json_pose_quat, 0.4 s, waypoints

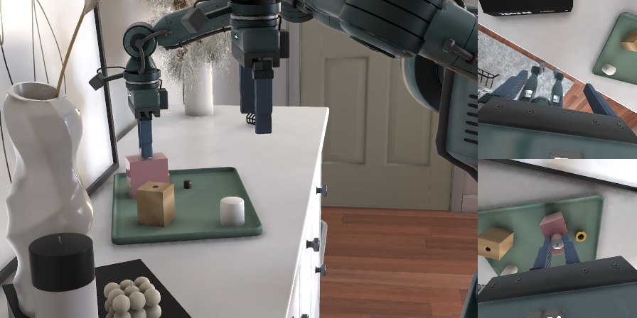R 551 -474 1057, 0 -1 -100, 9 -100 1, 23. L 414 -37 1217, 0 0 -100, 0 -100 0, 110. Base. Camera 598 1008 1467, -15 -95 -28, -99 16 -2
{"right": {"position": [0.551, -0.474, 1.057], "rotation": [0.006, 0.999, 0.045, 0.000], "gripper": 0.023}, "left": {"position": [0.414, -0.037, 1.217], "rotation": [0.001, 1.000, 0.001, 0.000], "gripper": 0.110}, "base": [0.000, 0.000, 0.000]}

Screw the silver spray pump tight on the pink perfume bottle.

{"right": {"position": [0.551, -0.474, 1.056], "gripper": 0.037}, "left": {"position": [0.415, -0.038, 1.217]}}
